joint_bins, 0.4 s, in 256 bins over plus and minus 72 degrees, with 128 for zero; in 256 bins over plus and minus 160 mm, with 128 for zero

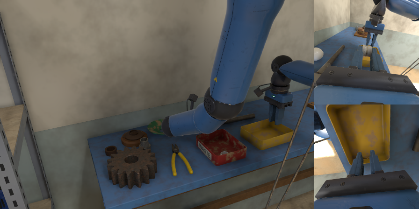R joints -10 -6 100 0 -94 98, 396 -162 75, 1 0 -100, 100 3 1, 21. L joints 9 9 52 86 -98 61, 429 45 136, -1 -100 0, -100 1 0, 23. Torso joints 832. Base. Camera -359 586 595, 87 -30 -40, -35 -93 -7

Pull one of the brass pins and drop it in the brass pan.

129 130 111 128 143 128 0 128 128 128 128 128 128 1 128 128 128 128
